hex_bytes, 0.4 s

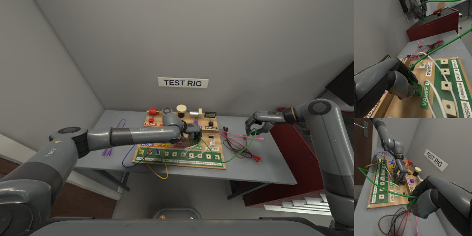R 345 454 316, -22 97 -9, -76 -11 64, 3, tips 16 35 123, 24 56 124, 6 53 124, -14 43 56. L 109 590 350, 21 96 -16, -85 10 -52, 3, tips 16 -36 123, 24 -56 125, 6 -56 125, -14 -43 56. Base. Head 0 49. Camera 644, 0 75 66, 100 0 0

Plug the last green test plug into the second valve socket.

81BB6E7F48988EA78BFFF8008008008008008008008008008008008007FD7FB7E1800800800EA07E58BB83880877D824800790823800800800800800800800800
